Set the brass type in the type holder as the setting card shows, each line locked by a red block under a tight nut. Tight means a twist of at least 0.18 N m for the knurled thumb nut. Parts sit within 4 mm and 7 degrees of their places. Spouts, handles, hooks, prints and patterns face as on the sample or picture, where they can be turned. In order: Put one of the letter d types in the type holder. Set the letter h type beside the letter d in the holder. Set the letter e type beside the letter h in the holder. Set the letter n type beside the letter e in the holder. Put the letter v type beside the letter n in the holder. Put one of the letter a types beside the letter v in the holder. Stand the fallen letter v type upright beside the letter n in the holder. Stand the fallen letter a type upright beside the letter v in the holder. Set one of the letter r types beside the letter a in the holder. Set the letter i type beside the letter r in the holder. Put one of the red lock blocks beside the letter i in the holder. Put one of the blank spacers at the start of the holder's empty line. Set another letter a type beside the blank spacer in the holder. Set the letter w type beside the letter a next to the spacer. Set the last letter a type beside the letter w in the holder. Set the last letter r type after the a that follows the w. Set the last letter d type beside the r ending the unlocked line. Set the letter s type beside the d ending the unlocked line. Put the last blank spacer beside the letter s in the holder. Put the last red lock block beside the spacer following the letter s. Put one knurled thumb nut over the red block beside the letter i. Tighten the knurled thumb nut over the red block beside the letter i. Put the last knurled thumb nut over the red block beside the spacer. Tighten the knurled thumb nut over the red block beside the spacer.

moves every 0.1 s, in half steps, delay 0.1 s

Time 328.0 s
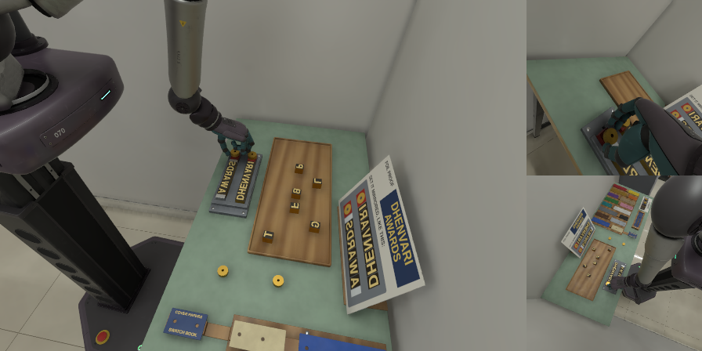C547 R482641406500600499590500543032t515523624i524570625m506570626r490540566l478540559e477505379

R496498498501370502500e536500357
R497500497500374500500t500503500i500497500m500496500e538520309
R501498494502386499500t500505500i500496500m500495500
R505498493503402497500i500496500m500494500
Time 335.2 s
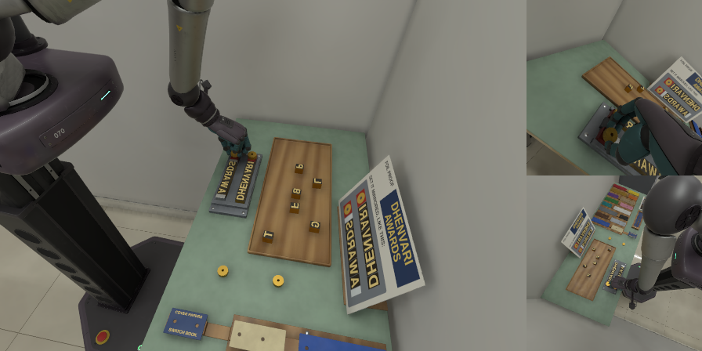C547 R482642405500600501596500472018t514528624i524562624m506560624r490541557l478541551e478511380

R498498501500638500500t506523492m500492497r499502499
R498496501500638500500
R498498501500636500500e519552479
R501498502500632500500
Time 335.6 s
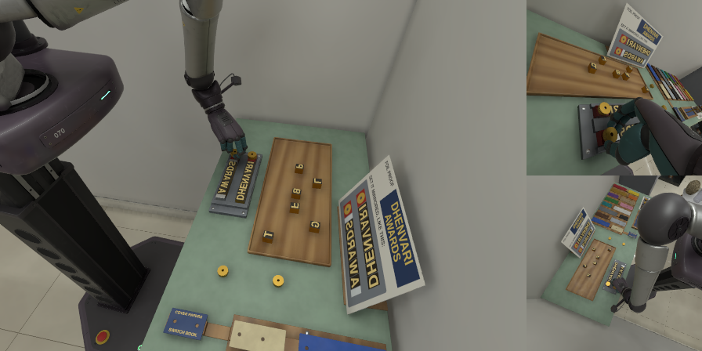C547 R482642405501600500550499413018t514529624i524563624m506561625r490543556l478541551e480517381

R501498502500618500500
R501498502502598499500t504516495i499494498m500493497
R502498499502568499500t501504499i500498499m500498499
R502496499502540499500t500498500i500501500m500501500
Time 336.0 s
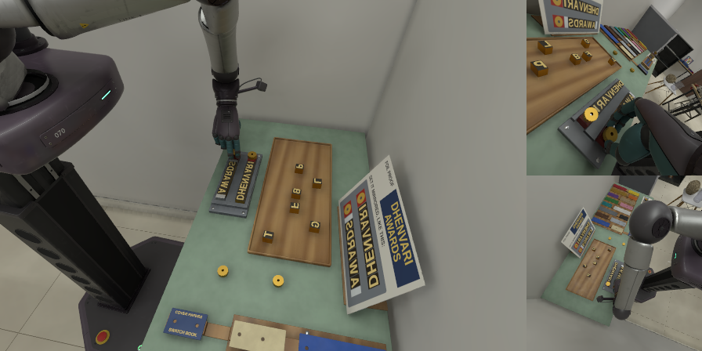C547 R482642405501600499494499400018t514529624i524563625m506562625r490543556l478541551e482524376

R502498499500516500500t500496500i500503500m500503500
R500498500500496500500t501495500i500505500m500504500
R500498500500468500500i500504500
R497498500501438502500t500498500i500501500m500502500
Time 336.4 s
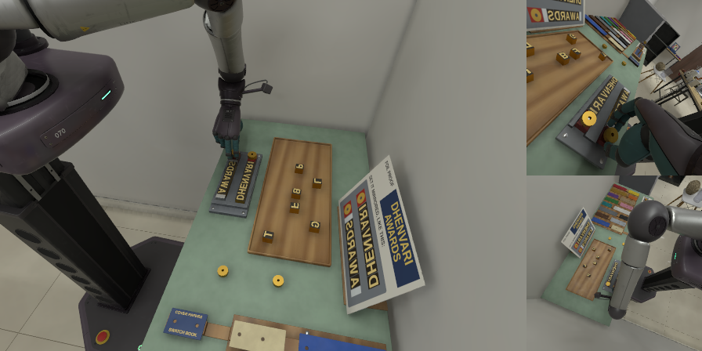C547 R482641405501600499492499400028t514524624i524568624m506566625r490543556l478541551e482524376

R499498498500408500500t501500500i500500501m500503500r500499502l500499501
R499498498500386500500m500503500l500499502
R497498500500372500500i500501500r501497504l501498505
R497498500500366500500i500501500r500499505
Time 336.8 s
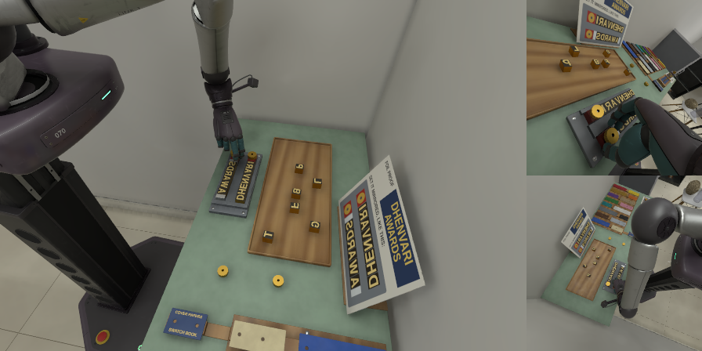C547 R483641405501600500548500412029t515524624i524568625m506569625r490541558l478540553e480518380

R496498498500366500500t500500501i500502500m500501500r500499504
R496498498500366500500l500500502
R496498498500366500500r500500502l500500502
R496498501500364500500r500500502e502470470
